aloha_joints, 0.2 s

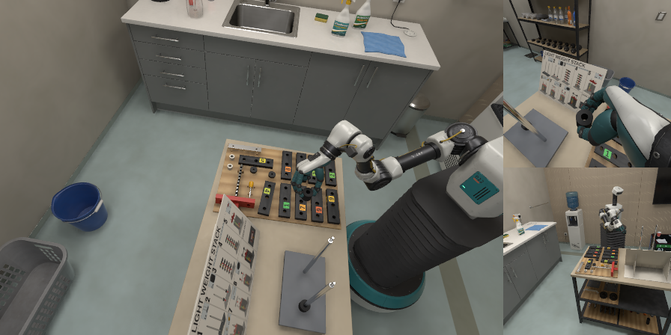R joints 67 5 87 16 -101 39, 680 -204 311, 19 51 -84, 94 -35 0, 28, tips 15 24 124, 24 67 126, 6 68 125, -10 43 56, -22 42 51. Torso joints 260. Base. Camera 1075 124 1048, -28 -53 -80, -92 39 7
[1.178, 0.088, 1.512, 0.284, -1.763, 0.676, 0.29, 0.015, 0.024, 0.124, 0.024, 0.067, 0.126, 0.006, 0.068, 0.125, -0.010, 0.043, 0.056, -0.022, 0.042, 0.051, 0.260, 0.000, 0.000, 0.000]

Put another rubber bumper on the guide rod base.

[1.278, -0.006, 1.400, 0.264, -1.763, 0.629, 0.14, 0.016, 0.035, 0.122, 0.023, 0.060, 0.124, 0.006, 0.064, 0.123, -0.010, 0.042, 0.057, -0.022, 0.042, 0.051, 0.260, 0.000, 0.000, 0.000]
